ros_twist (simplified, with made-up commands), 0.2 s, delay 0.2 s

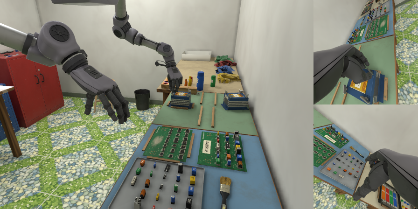R 219 -350 1069, 0 0 -100, 100 0 0, 96, tips 15 -12 123, 26 105 124, 5 106 125, -16 106 122, -40 102 103. L 266 365 893, -1 1 -100, -59 81 2, 21, tips 15 -29 125, 22 -64 125, 5 -64 125, -11 -40 65, -27 -38 58. Base. Camera 497 -810 1316, -25 88 -40, 96 27 -2

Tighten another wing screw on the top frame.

right_twist: {linear: {x: 0.000, y: 0.000, z: 0.000}, angular: {x: 0.00, y: 0.00, z: 0.00}}
right_gripper: {position: 0.096}
right_thumb: {thumb_x: 0.000, thumb_y: 0.000, thumb_z: 0.000}
right_index: {index_x: 0.000, index_y: 0.000, index_z: 0.000}
right_middle: {middle_x: 0.000, middle_y: 0.000, middle_z: 0.000}
right_ring: {ring_x: 0.000, ring_y: 0.000, ring_z: 0.000}
right_little: {little_x: 0.000, little_y: 0.000, little_z: 0.000}
left_twist: {linear: {x: 0.000, y: 0.000, z: 0.000}, angular: {x: -0.03, y: -0.02, z: 1.74}}
left_gripper: {position: 0.019}
left_thumb: {thumb_x: 0.000, thumb_y: 0.000, thumb_z: 0.000}
left_index: {index_x: -0.001, index_y: 0.006, index_z: 0.005}
left_middle: {middle_x: 0.000, middle_y: 0.000, middle_z: 0.000}
left_ring: {ring_x: 0.000, ring_y: 0.000, ring_z: 0.000}
left_little: {little_x: 0.000, little_y: 0.000, little_z: 0.000}
cmd_vel: {linear: {x: 0.000, y: 0.000}, angular: {z: 0.00}}
